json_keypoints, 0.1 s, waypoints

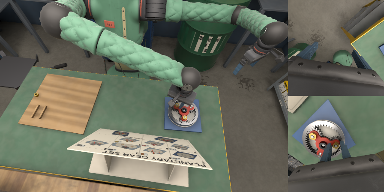R 686 362 65, 0 0 -100, -43 -90 1, 28. L 495 704 129, 0 0 -100, 50 -87 0, 110. Camera 1044 203 746, -50 -1 -86, -4 100 2
{"right": {"points": [686.4, 362.2, 185.3, 696.2, 383.2, 65.2, 675.4, 340.0, 65.5]}, "left": {"points": [495.1, 704.2, 249.4, 527.2, 647.9, 129.3, 462.1, 760.4, 129.5]}}

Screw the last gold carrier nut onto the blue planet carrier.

{"right": {"points": [686.2, 362.1, 186.0, 680.2, 385.3, 65.9, 691.4, 337.8, 66.1]}, "left": {"points": [494.5, 703.8, 249.7, 526.3, 647.8, 129.3, 462.0, 760.8, 130.0]}}
